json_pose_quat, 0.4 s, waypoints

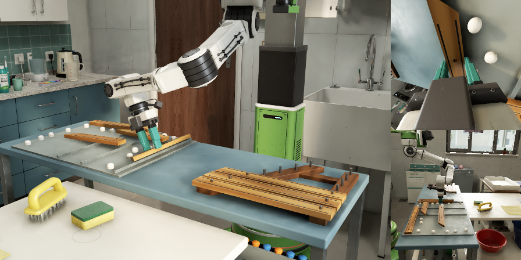R 614 -185 36, 0 39 -92, -1 -92 -39, 42. Base. Camera 1677 675 470, -81 -52 -27, -54 84 0
{"arm": {"position": [0.614, -0.185, 0.036], "rotation": [0.198, -0.980, 0.005, 0.001], "gripper": 0.042}, "base": [0.000, 0.000, 0.000]}

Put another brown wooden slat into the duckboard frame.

{"arm": {"position": [0.612, -0.164, 0.085], "rotation": [0.184, -0.982, 0.031, 0.002], "gripper": 0.032}}
